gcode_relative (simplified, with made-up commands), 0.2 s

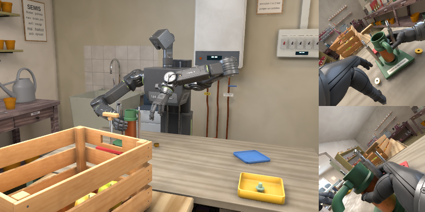R 564 27 957, 2 100 -4, 100 -2 2, 50, tips 12 9 105, 17 71 105, 3 72 105, -11 71 102, -23 73 92. L 469 127 980, -1 -10 -99, -100 8 0, 79, tips 13 7 104, 20 -85 106, 5 -85 106, -8 -34 55, -18 -33 50. Base. Camera 1689 730 1302, -88 -43 -20, -43 90 1

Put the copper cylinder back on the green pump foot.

T1 G91 G1 X0.0 Y0.4 Z-4.2 A0.0 B0.0 C0.0 S35.1
T2 G91 G1 X0.0 Y0.0 Z0.0 A0.0 B0.0 C0.0 S79.5
